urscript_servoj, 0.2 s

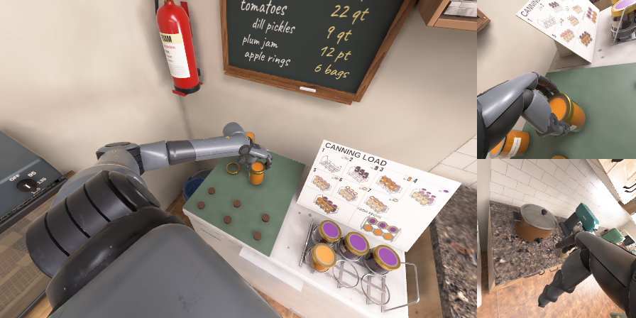R joints 75 134 -76 115 -90 57 -140, 429 -499 443, 2 -1 -100, 82 -57 2, 96, tips 17 -13 122, 29 106 123, 6 107 125, -18 107 121. L joints 13 62 -32 102 65 -44 -10, 550 313 114, -2 1 -100, -81 58 2, 64, tips 16 -7 123, 27 -87 124, 6 -88 124, -14 -43 56. Torso joints 838. Base. Camera 109 51 740, 51 43 -75, 65 -76 0
servoj([1.3103, 2.3429, -1.3280, 2.0046, -1.5738, 0.9960, -2.4372]) # right
rq_move(0) # right
set_thumb([0.017, -0.013, 0.122]) # right
set_index([0.029, 0.106, 0.123]) # right
set_middle([0.006, 0.107, 0.125]) # right
set_ring([-0.018, 0.107, 0.121]) # right
servoj([0.2234, 1.0837, -0.5532, 1.7724, 1.1422, -0.7747, -0.1686]) # left
rq_move(84) # left
set_thumb([0.016, -0.007, 0.123]) # left
set_index([0.027, -0.087, 0.124]) # left
set_middle([0.006, -0.088, 0.124]) # left
set_ring([-0.014, -0.043, 0.056]) # left
set_torso([0.838])
set_base([0.000, 0.000, 0.0000])

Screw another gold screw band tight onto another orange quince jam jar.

servoj([1.3100, 2.3423, -1.3286, 2.0043, -1.5745, 0.9950, -2.4367]) # right
servoj([0.1002, 0.9422, -0.4699, 1.8461, 0.6392, -0.8624, 0.3968]) # left
rq_move(123) # left
set_thumb([0.020, -0.042, 0.117]) # left
set_index([0.026, -0.069, 0.124]) # left
set_middle([0.005, -0.070, 0.121]) # left
set_base([0.000, 0.000, -0.0005])
